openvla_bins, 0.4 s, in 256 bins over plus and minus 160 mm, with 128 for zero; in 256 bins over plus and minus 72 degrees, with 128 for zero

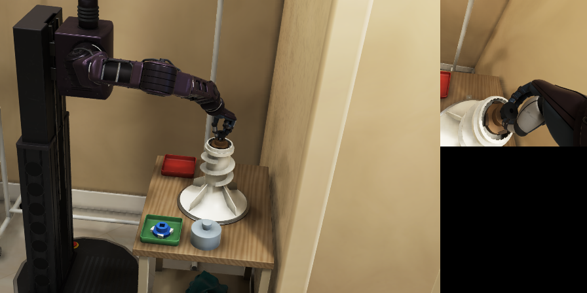R 3 -45 1932, -10 86 50, 75 -26 60, 26, tips 12 21 104, 20 59 105, 5 59 104, -9 35 47, -18 34 43. Base. Camera 1208, 10 -86 -50

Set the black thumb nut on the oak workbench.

129 116 121 128 132 131 34 128 128 128 128 128 128 128 128 128 128 128 128 128 128 128 128 128 128
